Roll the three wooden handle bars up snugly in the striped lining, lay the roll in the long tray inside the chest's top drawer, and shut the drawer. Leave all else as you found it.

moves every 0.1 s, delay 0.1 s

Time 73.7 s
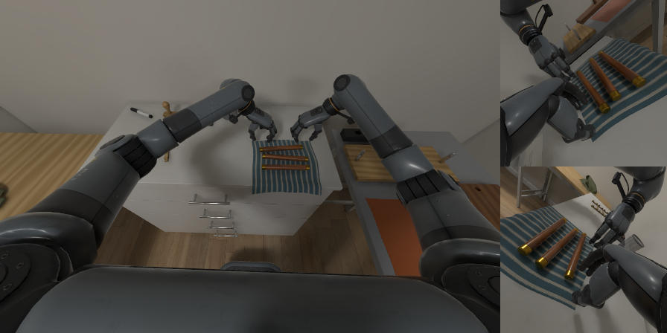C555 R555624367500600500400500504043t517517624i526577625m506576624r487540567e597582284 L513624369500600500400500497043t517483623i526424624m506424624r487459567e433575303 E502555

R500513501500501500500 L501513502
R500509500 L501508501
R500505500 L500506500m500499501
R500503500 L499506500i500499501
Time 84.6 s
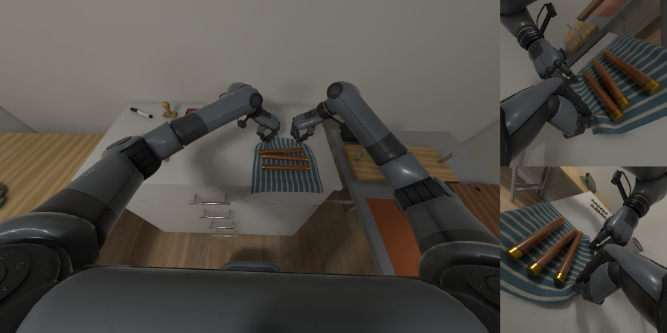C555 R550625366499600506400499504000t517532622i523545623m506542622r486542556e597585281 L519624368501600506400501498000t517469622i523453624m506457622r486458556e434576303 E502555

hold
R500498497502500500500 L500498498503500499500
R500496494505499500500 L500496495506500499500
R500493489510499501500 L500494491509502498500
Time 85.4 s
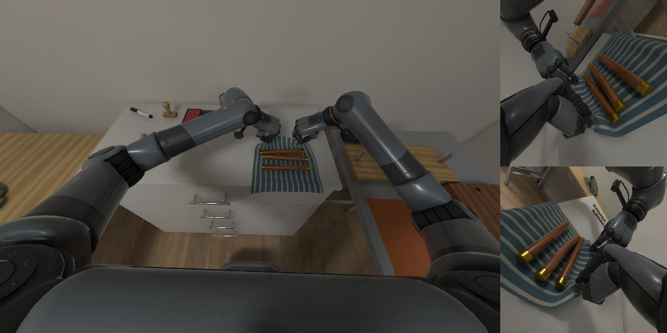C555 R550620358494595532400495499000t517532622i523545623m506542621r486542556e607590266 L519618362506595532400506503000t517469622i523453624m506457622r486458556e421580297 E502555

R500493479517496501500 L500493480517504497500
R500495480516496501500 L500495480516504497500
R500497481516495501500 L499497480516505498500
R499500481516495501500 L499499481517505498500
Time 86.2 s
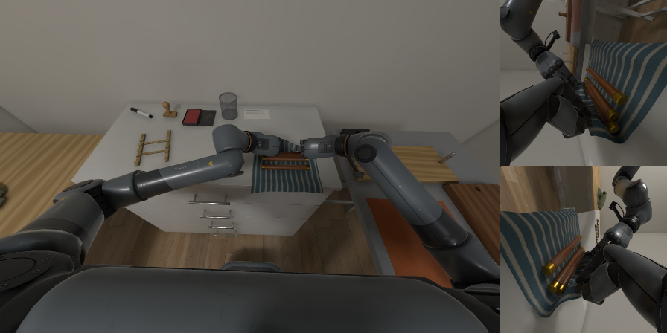C555 R549617343485567573402496482000t517532622i523545623m506542621r486542556e613596234 L518616347518567572402505520000t517468622i523453624m506458622r486458556e408592280 E502555

R500509483516495500500 L499509484517506499500
R501509485516495500500 L499509486516506499500
R501510488514495500500 L499509489514505500500
R501508492510497500500 L500508492510503500500
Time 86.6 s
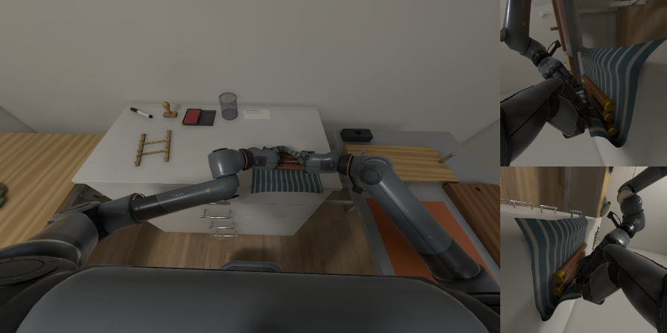C555 R550620337478548585403501475000t517532622i523545623m506542621r486542556e611598221 L518619341525548584404499529000t517468622i523453624m506458622r486458556e405598269 E502555

R500506495506498501500 L500506495507502499500
R500503498503499501500 L500503498
R500501499
hold
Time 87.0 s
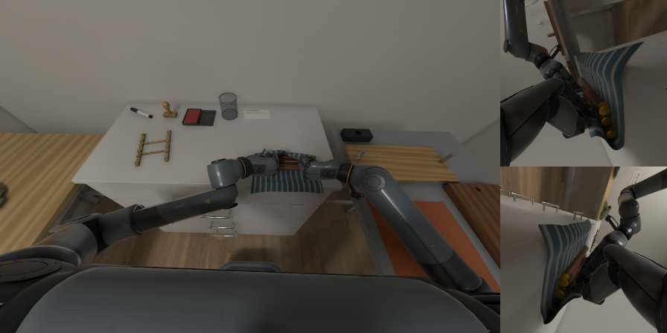C555 R550622336477543587404502473000t517532622i523545623m506542621r486542556e610598217 L518621340527542587405498531000t517468622i523453624m506458621r486458556e405601265 E502555

hold
hold
hold
hold
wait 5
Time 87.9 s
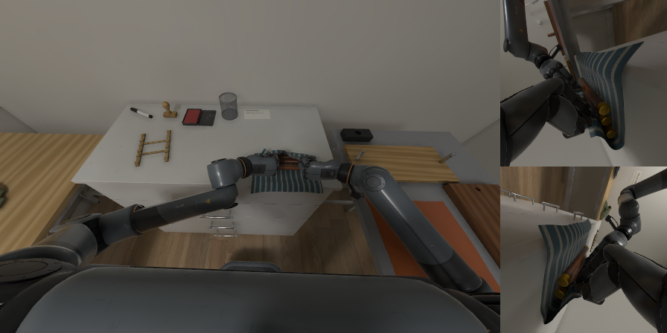C555 R549622335477543587404502473000t517532622i523545623m506542621r486542556e610598217 L518621340527542586405498531000t517468622i523453624m506458621r486458556e405601266 E502555

hold
hold
hold
hold
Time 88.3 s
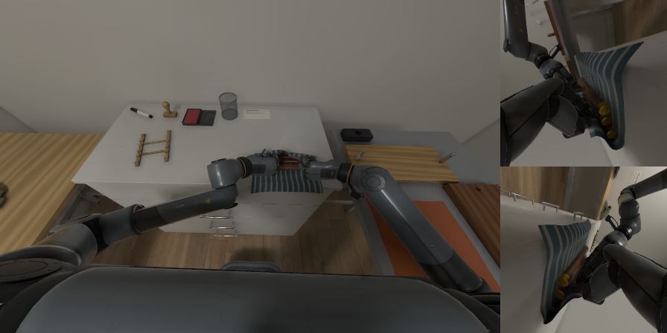C555 R549622335477543587404502473000t517532622i523545623m506542621r486542556e610598217 L518621340527542586405498531000t517468622i523453624m506458621r486458556e405601266 E502555

hold
hold
hold
hold
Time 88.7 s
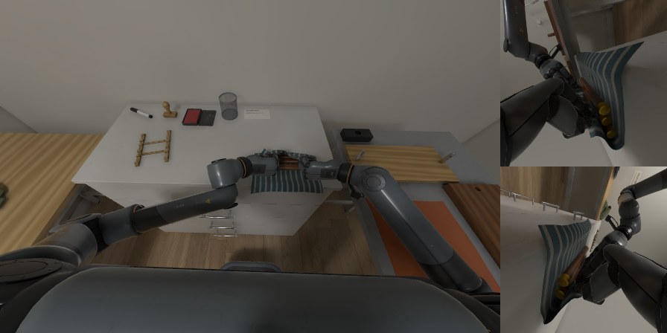C555 R549622335477543587404502473000t517532622i523545623m506542621r486542556e610598217 L518621340527542586405498531000t517468622i523453624m506458621r486458556e405601266 E502555

hold
hold
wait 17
Lt502483495i500504498m500499499r500500502
Lt501501500i501484503m500480503r500501505
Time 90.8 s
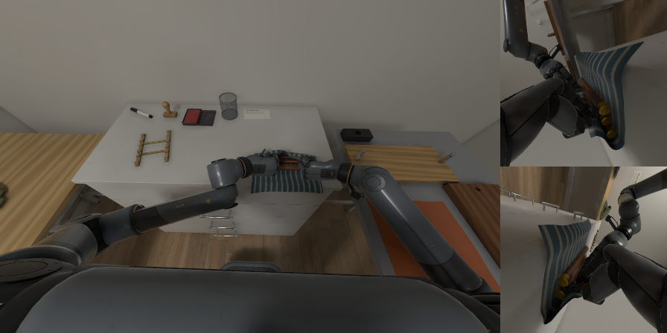C555 R549622335477543587404502473000t517532622i523545623m506542621r486542556e610598217 L518621340527542586405498531000t517468622i523453624m506458621r486458556e405601266 E502555

Lt500515501i503470502m500468504r500503507
Lt500521501i503473500m500473502r500502507
Lt499517501i502484499m500483500r500501506
Li501492499m500491500
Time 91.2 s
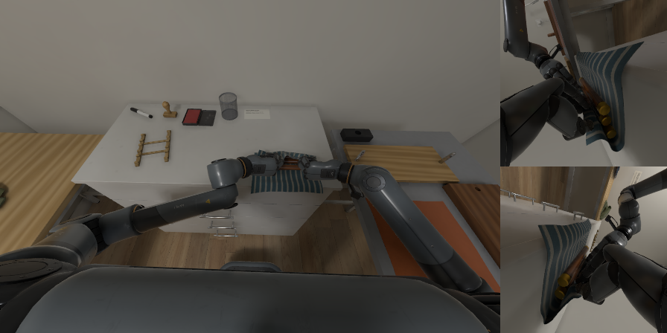C555 R549622335477543587404502473000t517532622i523545623m506542621r486542556e610598217 L518621340527542586405498531039t517482623i526426625m506428625r487460564e405601266 E502555

Lt500502500m500495500
hold
hold
L499500500
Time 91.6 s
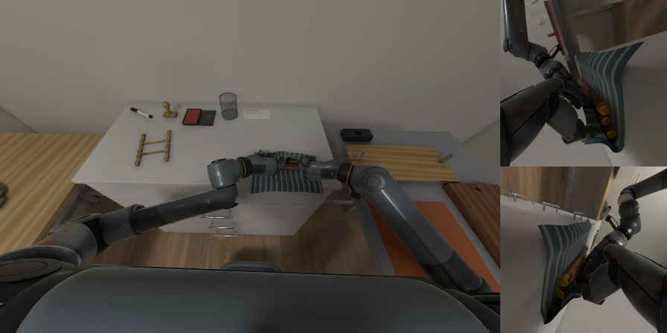C555 R549622335477543587404502473000t517532622i523545623m506542621r486542556e610598217 L518621340527542586405498531049t517486623i526421625m506421625r487460567e405601266 E502555

hold
L499499499
L499499498
L498500499
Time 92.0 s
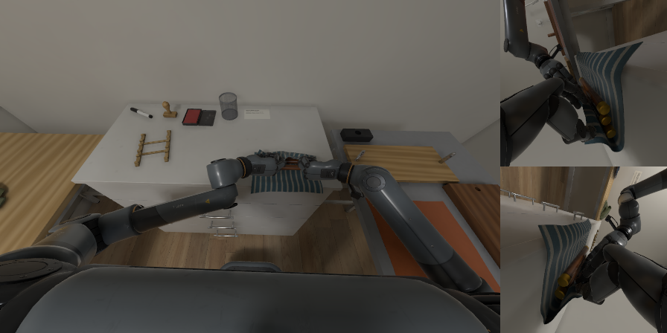C555 R549622335477543587404502473000t517532622i523545623m506542621r486542556e610598217 L518620339527542586405498531049t517486623i526421625m506421625r487460567e405601265 E502555

L498500499
L498499499
L498494498497499500500
L497489497494498500500
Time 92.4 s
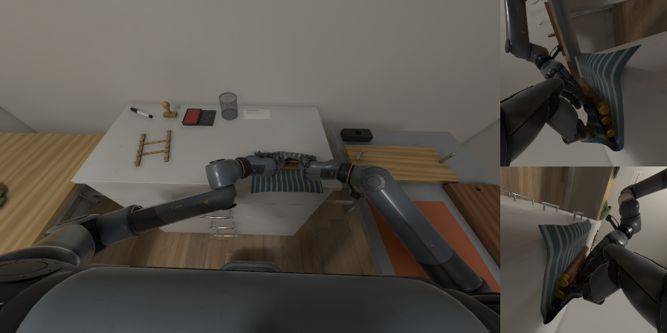C555 R549622335477543587404502473000t517532622i523545623m506542621r486542556e610598217 L517620339527543586405498530049t517486623i526421625m506421625r487460567e404600265 E502555

L497484497490496500500
L497481499486495501500
L498481503483496501500
L499483507482496501500
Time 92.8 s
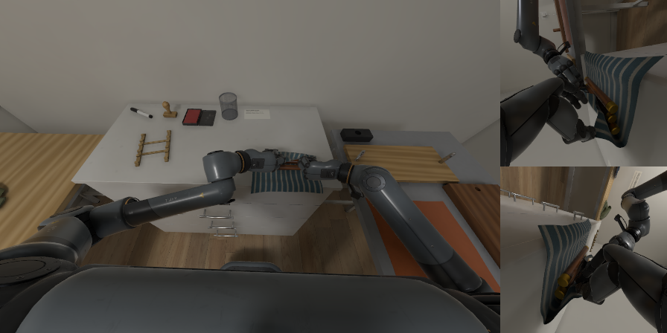C555 R549622336477543587404502473000t517532622i523545623m506542621r486542556e610598218 L516613338522557579403503525049t517486623i526421625m506421625r487460567e402593273 E502555

L500485509483496501500
L501486509484497501500
L501489507488498501500
L500493505492499501500
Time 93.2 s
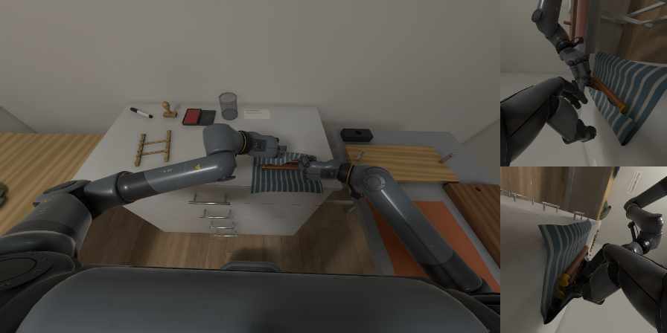C555 R549622335477543587404502473000t517532622i523545623m506542621r486542556e610598217 L516607341518575564402507518049t517486623i526421625m506421625r487460567e404584283 E502555

hold
L500499501499500500500
hold
hold
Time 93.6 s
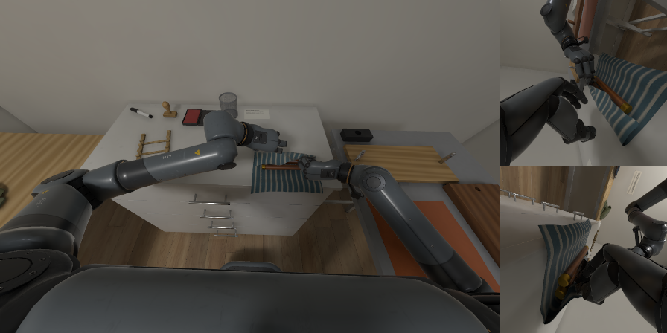C555 R549622335477543587404502473000t517532622i523545623m506542621r486542556e610598217 L516606342517579560402508517049t517486623i526421625m506421625r487460567e404583284 E502555

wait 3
L500504501498498500500
L501510502496496500500
L503518503495495501500
Rt503523492i499489495m500493496 L504523504493494501500
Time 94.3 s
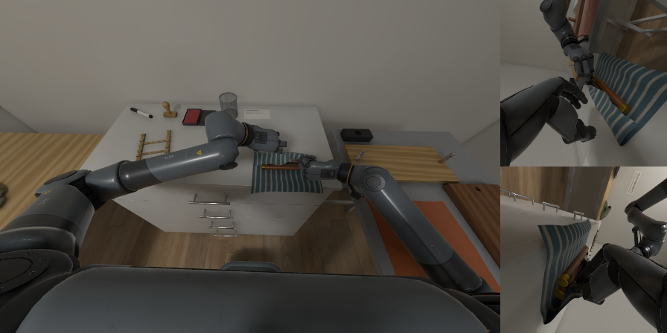C555 R549622335477543587404502473000t517532622i523545623m506542621r486542556e610598218 L516610342514581557401508513049t517486623i526421625m506421625r487460567e406585284 E502555

R500500500501499500500t502514496i500501500m500503500r500500502 L503522503493495501500
R501499499t501496501i502519503m500517503r500498506 L501518501495497501500
Rt500482501i503531502m500537504r500499507 L500512500497498500500
R501500498t500478502i503530500m500532503r500500507 L500507499
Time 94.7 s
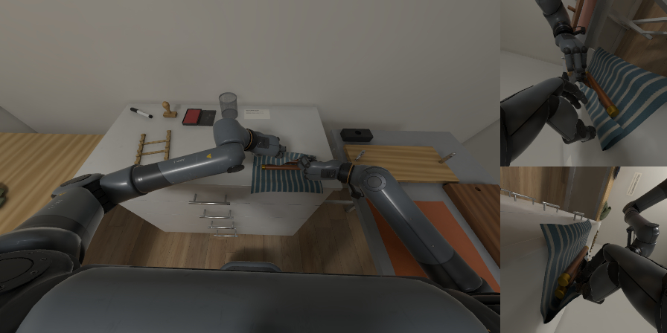C555 R550621335476542587404502473003t517533622i524554625m506552623r487541560e610598217 L517619343510586550400508506049t517486623i526421625m506421625r487460567e409588284 E502555

R501500498t500485501i502518499m500518500r500499505
R502500499i501508499m500507499 L500501500
R502500499i500502500
R502498498499500500500m500502500
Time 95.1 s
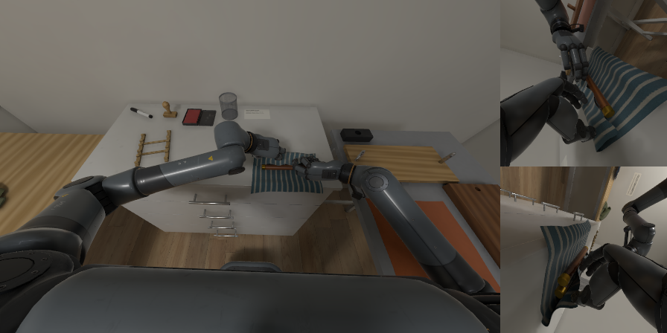C555 R550621335476542587404502473047t517515624i526579625m506578625r487540566e610598216 L517620343510586550400508506049t517486623i526421625m506421625r487460567e409589284 E502555

R502493497497501500500
R503488496494503500500
R504483498489505500500
R503480500485505501500
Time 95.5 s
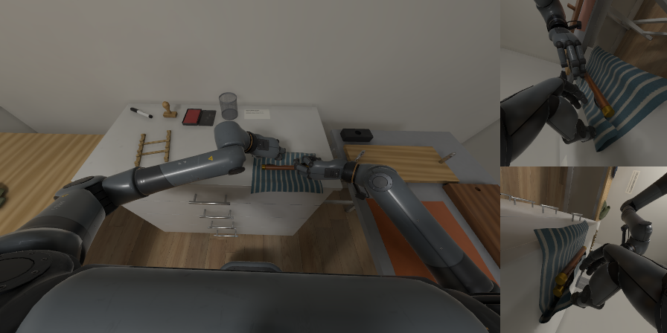C555 R552618333479549585403500475048t517514624i526579625m506579625r487540566e613595217 L517620343510586550400508506049t517486623i526421625m506421625r487460567e409589284 E502555

R502481504484504501500
R501483508483504500500
R500485509483504500500
R499487509485503500500
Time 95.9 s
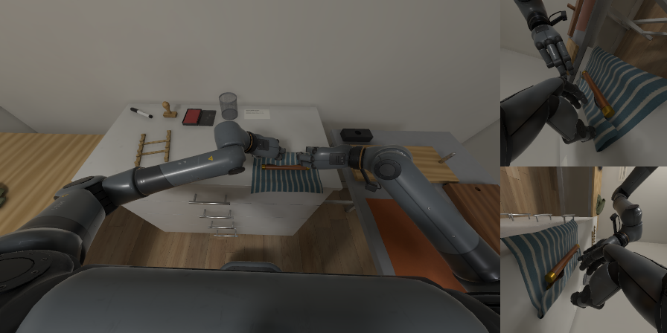C555 R553611335484568571402495483048t517514624i526579625m506579625r487540566e617590229 L517620343510586550400508506049t517486623i526421625m506421625r487460567e409589284 E502555

R500490507489502500500
R500493504493501500500
hold
R500499500499500500500
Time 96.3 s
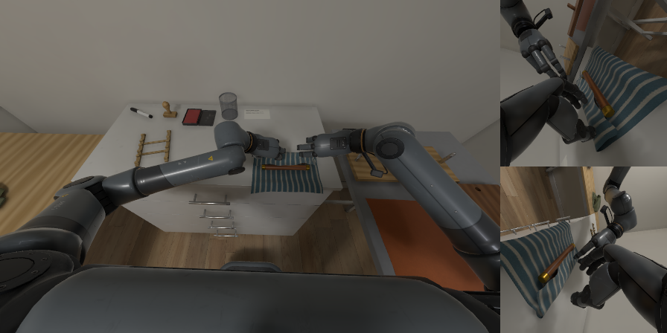C555 R553607337486578561401493486048t517514624i526579625m506579625r487540566e619588235 L517620343510586550400508506049t517486623i526421625m506421625r487460567e409589284 E502555

R500500500
hold
hold
hold
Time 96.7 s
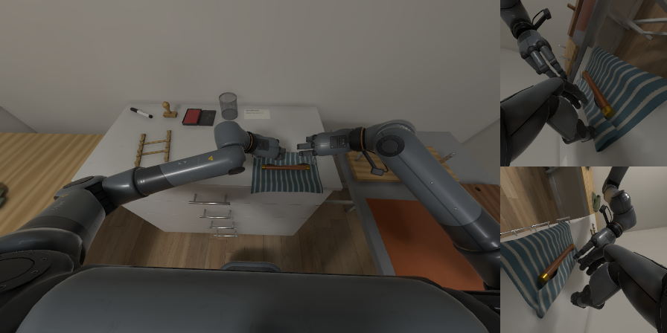C555 R553607337486578560401493486048t517514624i526579625m506579625r487540566e619588236 L517620343510586550400508506049t517486623i526421625m506421625r487460567e409589284 E502555

R500500500500502501500t500501500i500499500m500499500 L500496500498499499500t500498500i500501500
R500500500499505503500t500507499i500497499m500497499 L500491500497497497500t500493500i500504500m500503500r500500499
R500500500498509505500t500503500i500497500m500498500 L499485500496493494500t500497500i500503500m500502500r500499500
R500500499496512507500t500504500i500498500m500498500 L499482500494490491500t500496500m500502500
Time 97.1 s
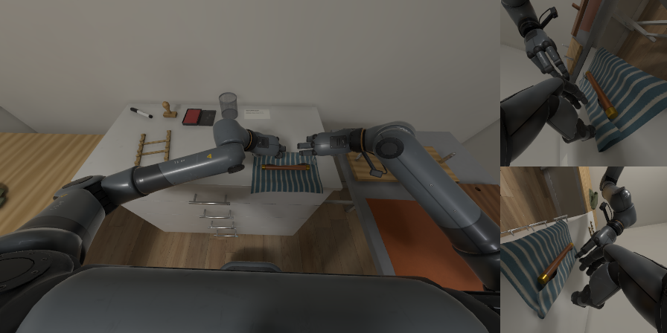C555 R553608337487579560401488494042t517518623i526577624m506577624r487540566e618589234 L517617343511588547401513500042t517482623i526423625m506423625r487460566e409589283 E502555

R500500498496514508500t500510499i500495500m500495500r500501498 L499484499493489490500t501490499i500506499m500506499r500500498
R500501498496514508500t500501500i500499500m500499500r500500501 L498489498493488490500t500499500i500502500m500501500r500501500
R500502497496515509500t500498500m500499500r500500501 L497494496493488490500t500502500
R500502496496515509500 L496498496493488489500i500498500m500498500r500500501
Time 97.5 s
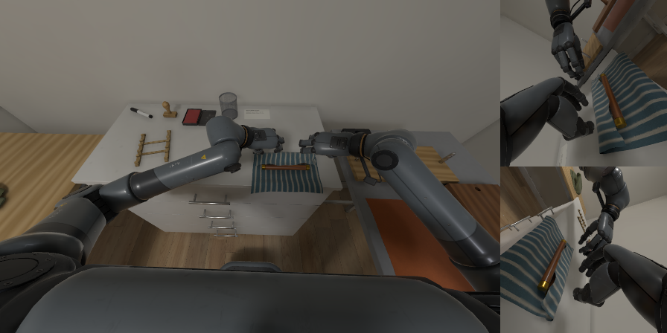C555 R553608336489582557404476517037t517521623i526574625m506575624r487540567e616592228 L516611342518590540406527481036t517479623i526426625m506425624r487460566e409594278 E502555

R501503495496515508500 L496500496493487489500
R501503496496515508500 L496500495493487490500
R501503496496515509500 L497501495493488490500
R501503496496515509500 L497501496493488490500
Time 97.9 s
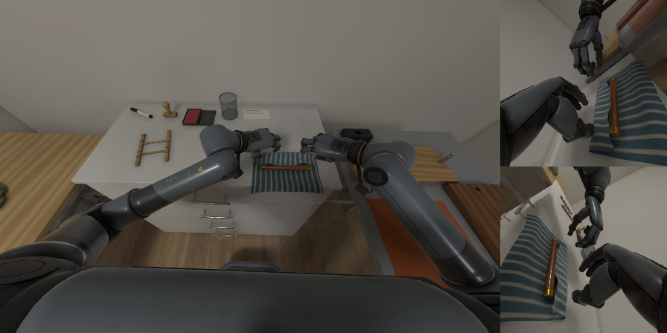C555 R554609334491584554415466540039t517519624i526575625m506575624r487540567e611598221 L515612340525591534417538460040t517481623i526425624m506425624r487460567e410602269 E502555

R501503496496515508500 L496500495493488489500
R501503496495514508500 L496500495493488489500
R501503496495514508500 L496501495493488490500
R501503496496515508500 L496501496493488490500
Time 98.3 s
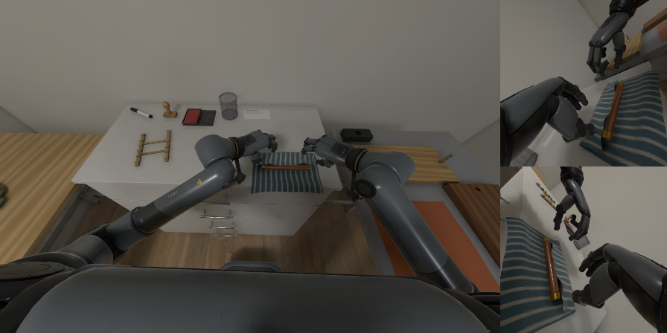C555 R554611333492587549431459560039t517519624i526575625m506575624r487540567e603604216 L513612338535589529433545441040t517481623i526425624m506425624r487460567e414610258 E502555

R501503496496515509500 L497501496493488490500
R500502496496515509500 L497500495493488490500
R501502496496515508500 L496500495493487489500
R501503496495515508500e483508492 L496501495493487489500
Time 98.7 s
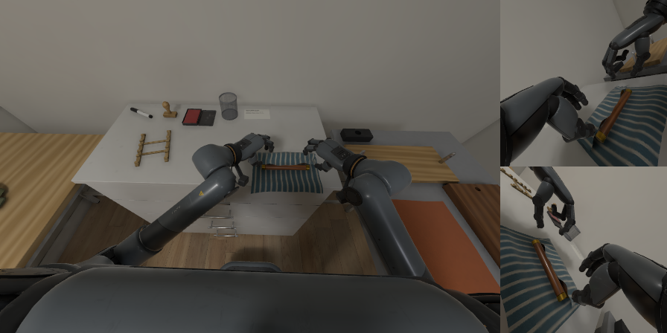C555 R555612331491589546453456576039t517519624i526575625m506575624r487540567e591611211 L512612335544586527453547425040t517481623i526425624m506425624r487460567e420616247 E502555

R501503496495515508500e506495494 L496501495493488490500
R502503496496515508500e515490495 L497501495493488490500
R502503496496515508500e509493495 L497501495493488490500
R501503496496515509500e502498497 L497501495493488490500
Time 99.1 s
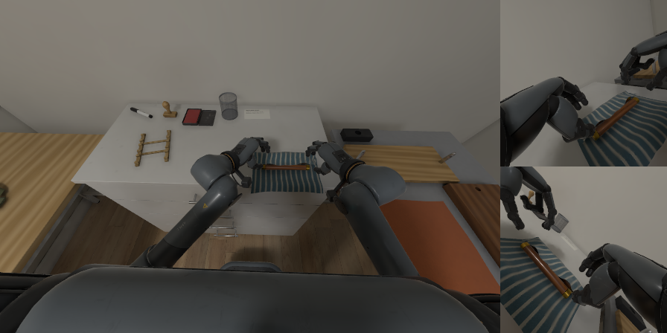C555 R555613329490591541478457588039t517519624i526575625m506575624r487540567e594609209 L510612333552581527476544414040t517481623i526425624m506425624r487460567e429620234 E502555

R501503497496514508500e499500498 L496501495494488490500
R501503497496513507500e496502499 L496501495494489491500e515501479
R501501497497509506500 L498501497495492493500e505499489
R500501498498506504500e498501499 L499501498497495496500
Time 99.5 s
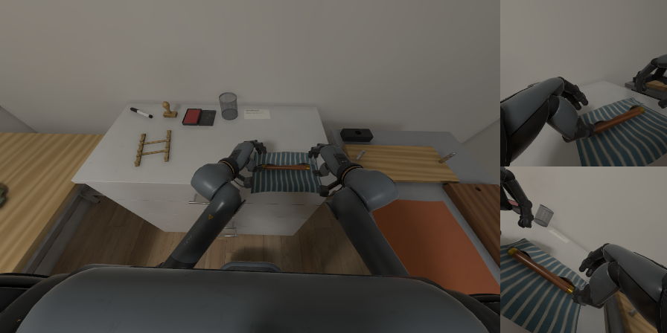C555 R556614328487591538499461592039t517519624i526575625m506575624r487540567e592609208 L509613331559576528495538408040t517481623i526425624m506425624r487460567e435621226 E502555

hold
hold
Le496500502
hold
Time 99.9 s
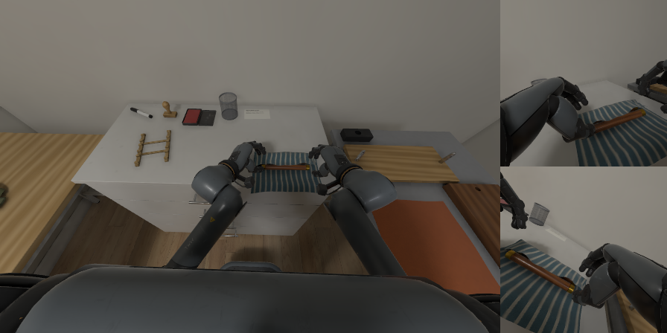C555 R556614327486591538502462592039t517519624i526575625m506575624r487540567e593609208 L509613331559575529498537407040t517481623i526425624m506425624r487460567e436621225 E502555

R500500500
hold
Le509501495
Le517501490
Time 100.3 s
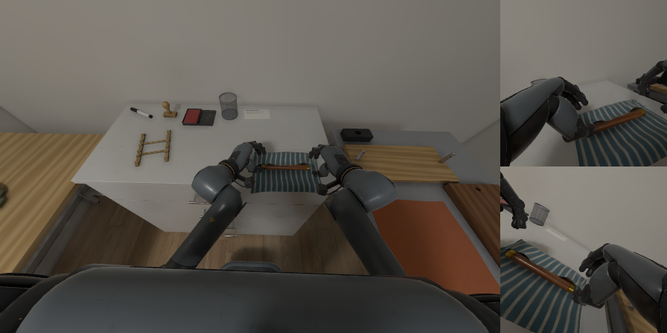C555 R556614327487592538502462592039t517519624i526575625m506575624r487540567e593609208 L509613331559576529497537407040t517481623i526425624m506425624r487460567e437621224 E502555

Le520500489
Re513492502
Re529483506 L500500500
Re536476508
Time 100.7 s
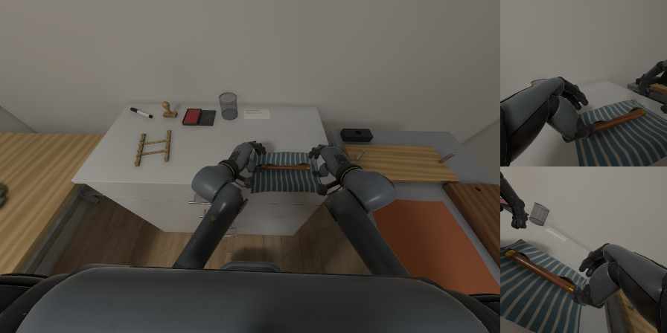C555 R556614327487592538502462592039t517519624i526575625m506575624r487540567e599606209 L509613331559576529498537407040t517481623i526425624m506425624r487460567e442621222 E502555

Re535473510
Re533471511
Re530469512
R501500500e527468513
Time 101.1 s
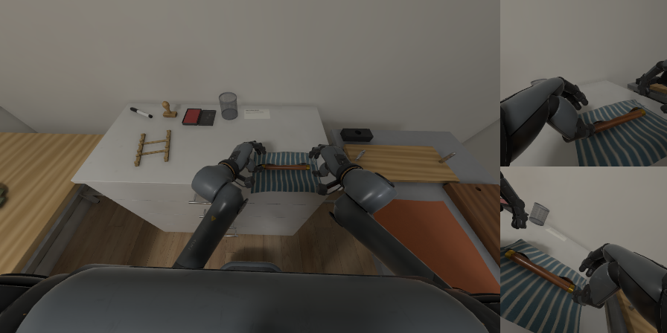C555 R556614327487592538502462592039t517519624i526575625m506575624r487540567e613593214 L509613331559576529498537407040t517481623i526425624m506425624r487460567e442621222 E502555

Re525467514
Re523466515
R500499500e520465515
Re516466516
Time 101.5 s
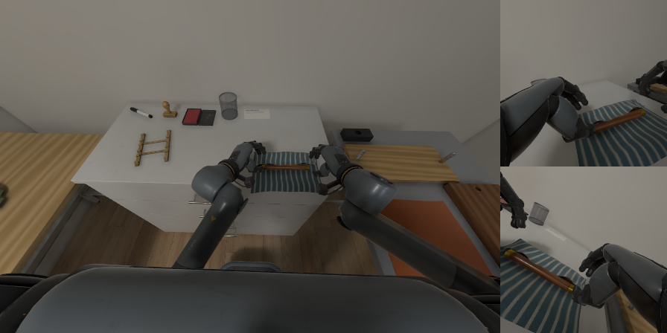C555 R556614327487592538502462592039t517519624i526575625m506575624r487540567e623578220 L509613331559576529498537407040t517481623i526425624m506425624r487460567e442621222 E502555

Re514466516
Re511466518
R500500500500500500500e509469516
R500501497502500500500e504484505 L500501497502500499500
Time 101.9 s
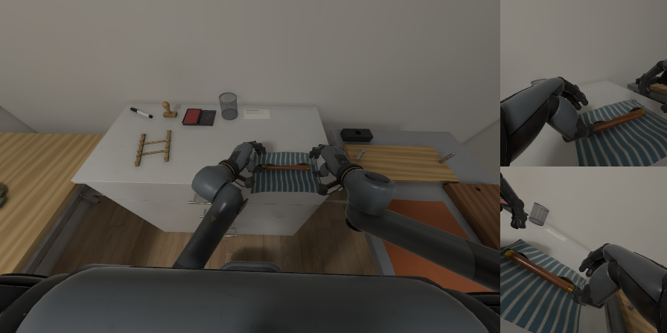C555 R556614327487592538502462592039t517519624i526575625m506575624r487540567e628564227 L509613331559576529498537407040t517481623i526425624m506425624r487460567e442621222 E502555

R499503492504500499500e499501492 L500503492505500499500e492497487
R498506484508500499500e495513479 L500505485509500500500e486494477
R497509478512501499500e492520469 L500508479512500499500e491490465
R497511474515501498500e488522462 L500510475515500499500e501486454
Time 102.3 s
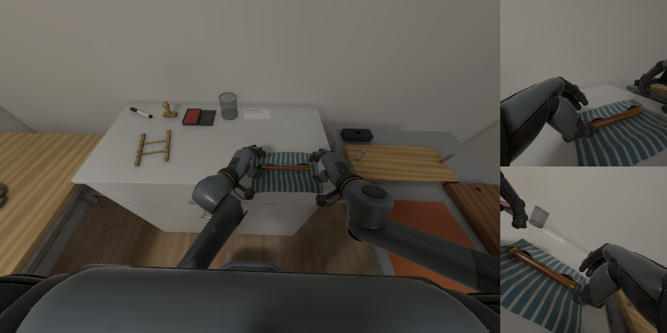C555 R555616322488586549502451587039t517519624i526575625m506575624r487540567e627568219 L509615325560571538498548412040t517481623i526425624m506424624r487460567e438619212 E502555

R497511473516501498500 L500511473516500499500e509482450
R498513475515501498500 L501511475516500499500e516480453
R498515478515500499500 L501512478517500499500e522480460
R498516481516499499500 L500514483517500499500e524482469
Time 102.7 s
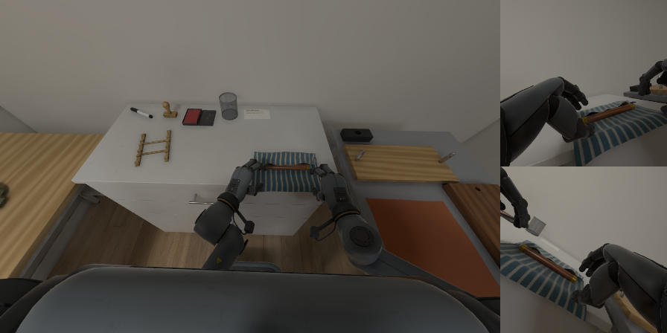C555 R555621312492572568502431573039t517519624i526575625m506575624r487540567e621575204 L510619315560559554498568427040t517481623i526425624m506424624r487460567e445611192 E502555

R499516484516499499500 L500515486516499499500e522485479
R499515487515500500500 L502515487515500499500e517489487
R499514489513500500500 L499513489514500499500
R500511492510499500500 L499510492510501499500
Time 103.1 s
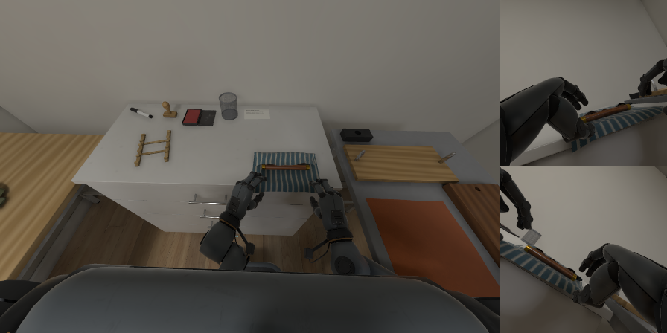C555 R554625307492555583501417555040t517519624i526575625m506575624r487540567e619580203 L510625310560544567500584445040t517481623i526425624m506424624r487460567e454606186 E502555

R504500503497500501500 L504498506496500501500
hold
hold
hold
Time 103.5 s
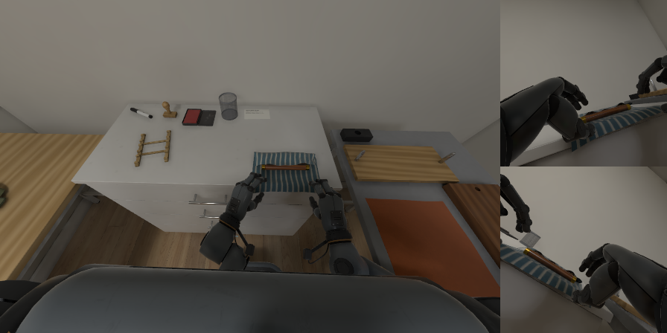C555 R554624306492557582502418557040t517519624i526575625m506575624r487540567e618579202 L509624310560547565499582442040t517481623i526425624m506424624r487460567e452606186 E502555

L501499500
R500499501 L501499500
R500496501e500496500 L500495500e501495500
R500490500e500489500 L500490500e501489500
